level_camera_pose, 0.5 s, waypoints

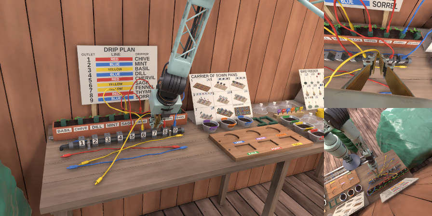R -4 511 1030, -18 80 57, 96 2 28, 11. Base. Camera 602, 2 38 92, 100 -6 0
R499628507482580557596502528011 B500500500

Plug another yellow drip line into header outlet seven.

R499631508482580557596501529000 B499500500
